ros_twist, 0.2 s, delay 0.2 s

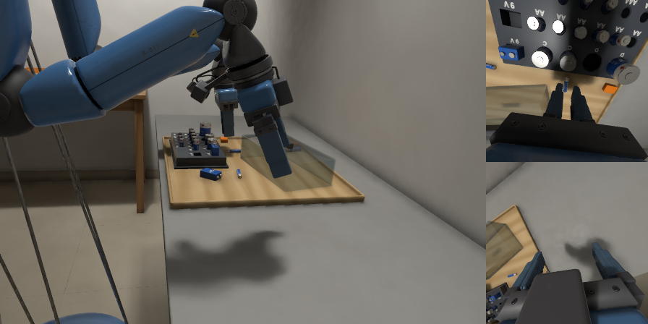R 472 -221 938, 41 -1 -91, -29 -95 -12, 94. L 482 253 851, 13 4 -99, 2 100 4, 19. Base. Camera 272 -781 1121, 23 92 -32, 97 -22 7

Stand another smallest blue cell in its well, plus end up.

right_twist: {linear: {x: 0.000, y: 0.000, z: 0.000}, angular: {x: 0.00, y: 0.00, z: 0.00}}
right_gripper: {position: 0.094}
left_twist: {linear: {x: -0.002, y: 0.000, z: -0.007}, angular: {x: 0.00, y: 0.00, z: 0.00}}
left_gripper: {position: 0.019}
cmd_vel: {linear: {x: 0.000, y: 0.000}, angular: {z: 0.00}}
